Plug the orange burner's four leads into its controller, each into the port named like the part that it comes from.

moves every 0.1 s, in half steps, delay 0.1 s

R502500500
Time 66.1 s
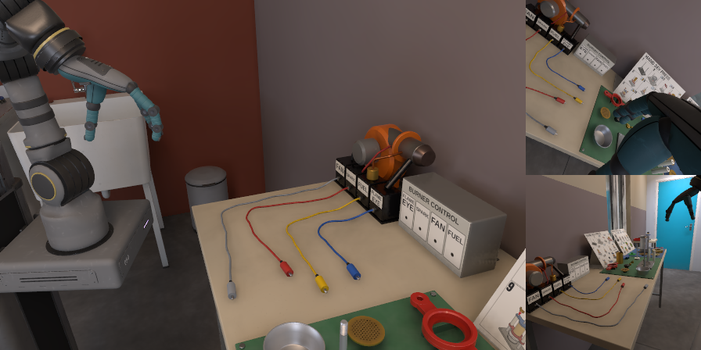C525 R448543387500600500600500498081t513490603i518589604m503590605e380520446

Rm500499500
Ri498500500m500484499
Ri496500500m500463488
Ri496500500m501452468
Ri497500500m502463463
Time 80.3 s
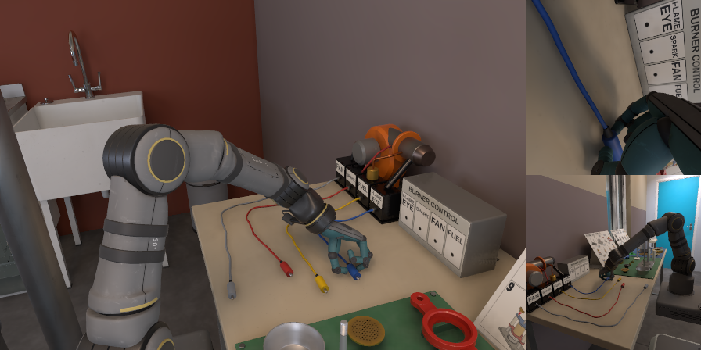C525 R539627407511588454597500524011t515522590i515554592m505537557e461547370

hold
R501498498i499501500m500500501
R501496498m500500503
Rt500505500i501495500m500500506
R501496498
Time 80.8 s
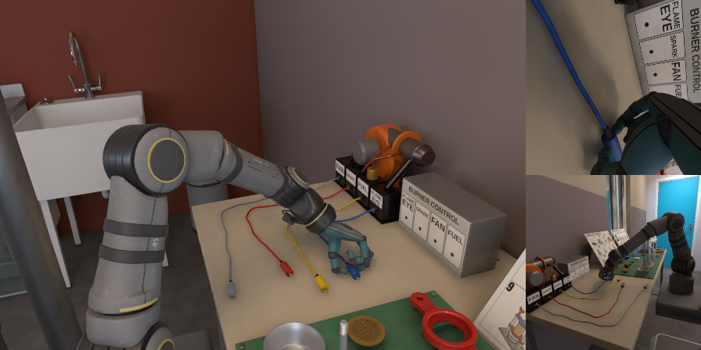C525 R539627407511588454597500524011t514522591i514555592m505537558e461547370

hold
Rt500501500i500497500
Rt500501499i500497498m500500499
Rt501504497i501494496m500500497
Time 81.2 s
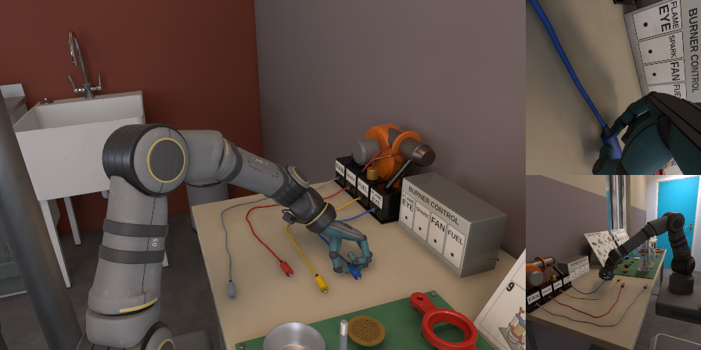C525 R539627407511588454597500524006t514525591i515551592m505537563e461547370

Rt501507496i502492495
Rm500500497
Rt500508497i501492497m500500497
hold
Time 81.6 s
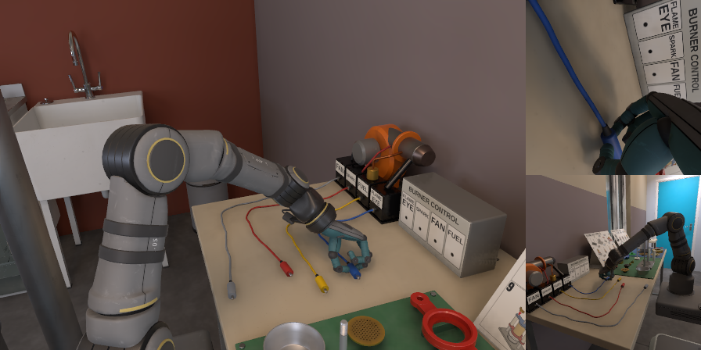C525 R539627407511588454597500524005t515526590i516550591m505537559e461547370

Rm500500497
hold
hold
R500484500499496502500m500500498
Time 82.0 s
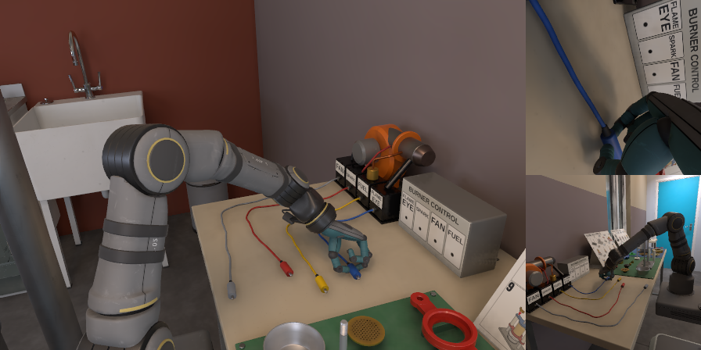C525 R539627407511588454597500524005t514526590i515550592m505537556e461547370

R502468500495490505500
R503456503487474515500
R506456507479456525500m500501498
R511464520475444535500
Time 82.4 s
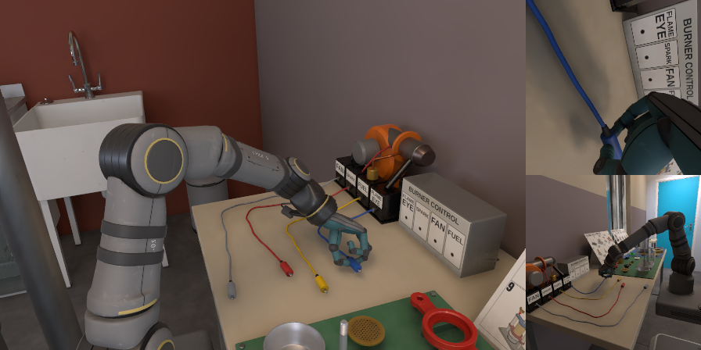C525 R539621408511586450593508535005t514526590i515550592m506537554e462545367

R518470533474440537500
R525480545472438537500
R529484553472438537500
R529490555472438537500
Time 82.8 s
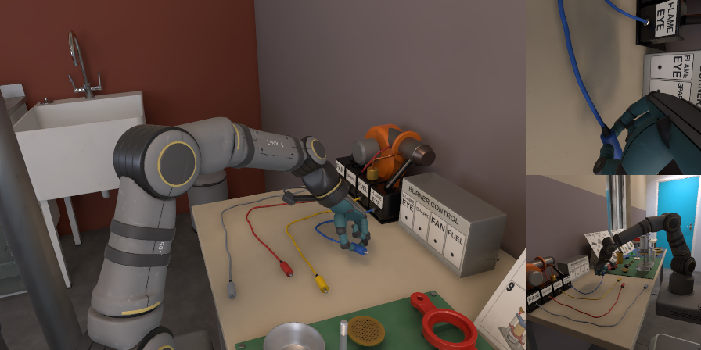C525 R543617414513579440572534561005t514526590i515549592m506538553e467548370

R529494553476438537500
R528496551488436527500
R528498551504436516500
R528498549524438505500
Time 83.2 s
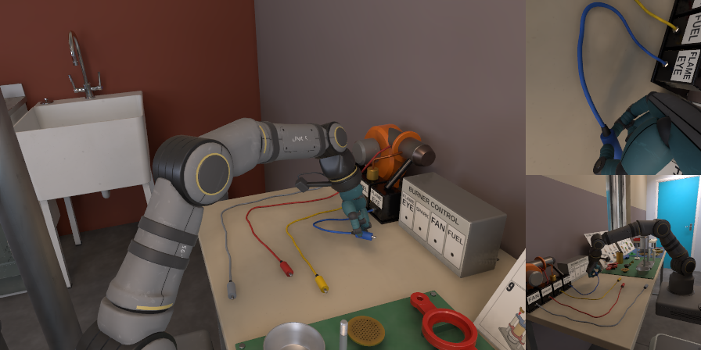C525 R548616424524577441535550579005t514526590i515549592m506538553e476554375

R528502549536440498500
R532504548546440495500
R534508549550440494500
R538510540550440494500
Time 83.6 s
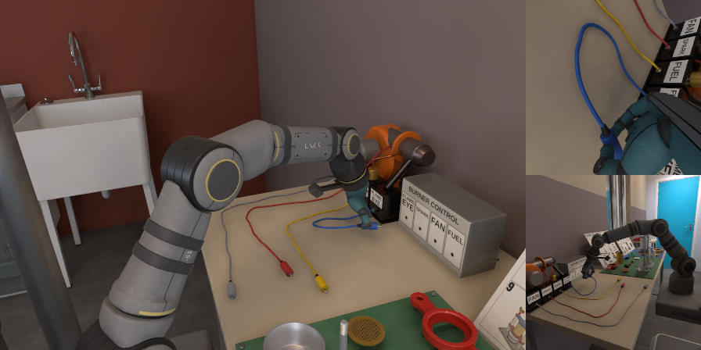C525 R553617432539586468509531595005t514526590i515549592m506538553e480553369

R540512532550442494500
R541512517546446495500
R542512511540454495500
R543508506528470496500
